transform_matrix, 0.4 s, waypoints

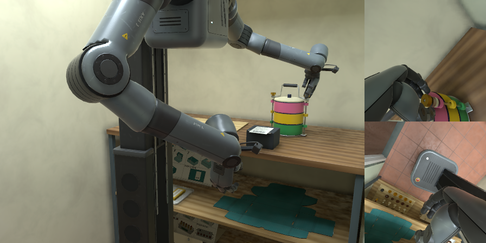R 189 -6 887, 14 92 -36, -29 -31 -91, 35, tips 17 21 124, 26 72 125, 6 73 124, -15 73 121. L 382 719 1044, -30 3 -95, -11 -99 0, 29, tips 17 -24 123, 26 -70 125, 6 -69 125, -13 -40 65. Base. Camera 356 -883 1244, -35 91 -21, 93 36 -1
right matrix: 0.948 -0.287 0.141 0.189 -0.230 -0.306 0.924 -0.006 -0.222 -0.908 -0.356 0.887; gripper: 0.035; thumb: 0.017 0.021 0.124; index: 0.026 0.072 0.125; middle: 0.006 0.073 0.124; ring: -0.015 0.073 0.121
left matrix: 0.948 -0.110 -0.299 0.382 -0.107 -0.994 0.029 0.719 -0.300 0.005 -0.954 1.044; gripper: 0.029; thumb: 0.017 -0.024 0.123; index: 0.026 -0.070 0.125; middle: 0.006 -0.069 0.125; ring: -0.013 -0.040 0.065
base: 0.000 0.000 0.000

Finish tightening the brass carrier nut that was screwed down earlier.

right matrix: 0.948 -0.289 0.137 0.190 -0.227 -0.307 0.924 -0.006 -0.225 -0.907 -0.357 0.887
left matrix: 0.947 -0.112 -0.301 0.382 -0.108 -0.994 0.029 0.721 -0.302 0.005 -0.953 1.044; gripper: 0.028; thumb: 0.017 -0.024 0.124; middle: 0.006 -0.069 0.124; ring: -0.013 -0.040 0.066
